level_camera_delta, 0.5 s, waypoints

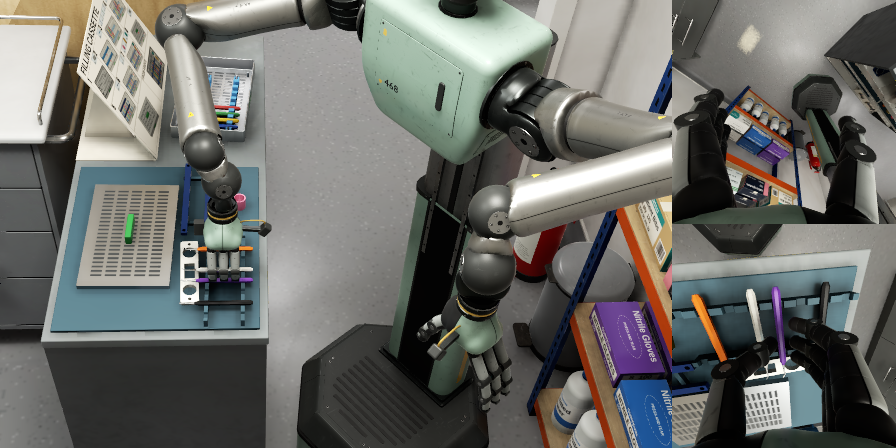R -141 1423 1189, 1 99 -12, 7 -12 -99, 13, tips 0 -17 145, 23 14 147, 0 14 146, -23 14 147. L 265 1136 780, 0 100 0, -68 0 74, 126, tips 0 76 145, 23 -74 147, 0 -74 147, -23 -74 147. Base. Camera 1487, 5 73 68, 100 -6 0

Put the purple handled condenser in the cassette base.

R500528500499499501499t500500500i500499500m500499500r500500499 L500500500 B500500500
